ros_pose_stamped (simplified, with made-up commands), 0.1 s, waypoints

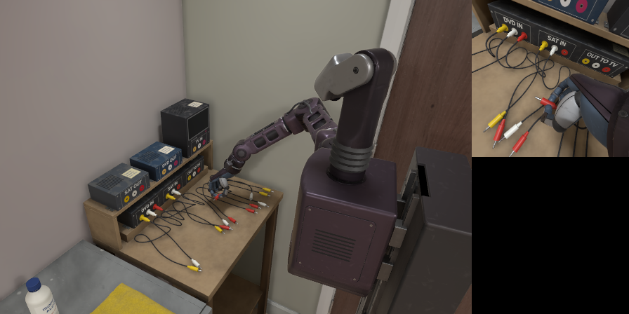R 451 -351 860, -19 41 -89, 95 -17 -27, 1, tips 15 29 90, 16 47 91, 6 38 53, -8 36 47, -18 35 43. Base. Camera 56 538 1619, 30 -80 -51, -93 -37 3
pose: {position: {x: 0.4512, y: -0.3508, z: 0.8605}, orientation: {x: -0.761, y: -0.605, z: -0.057, w: 0.225}}
gripper: {position: 0.0007}
thumb: {thumb_x: 0.0152, thumb_y: 0.0289, thumb_z: 0.0898}
index: {index_x: 0.0155, index_y: 0.0469, index_z: 0.0912}
middle: {middle_x: 0.0056, middle_y: 0.0376, middle_z: 0.0528}
ring: {ring_x: -0.0084, ring_y: 0.0357, ring_z: 0.0471}
little: {little_x: -0.0182, little_y: 0.0351, little_z: 0.0425}
base: {forward: 0.0000, left: 0.0000, turn_left: 0.000}

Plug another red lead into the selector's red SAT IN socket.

pose: {position: {x: 0.4921, y: -0.3455, z: 0.8605}, orientation: {x: -0.905, y: -0.341, z: -0.118, w: 0.224}}
gripper: {position: 0.0000}
thumb: {thumb_x: 0.0169, thumb_y: 0.0416, thumb_z: 0.0829}
index: {index_x: 0.0183, index_y: 0.0350, index_z: 0.0836}
middle: {middle_x: 0.0056, middle_y: 0.0366, middle_z: 0.0535}
ring: {ring_x: -0.0089, ring_y: 0.0352, ring_z: 0.0469}
little: {little_x: -0.0179, little_y: 0.0351, little_z: 0.0424}
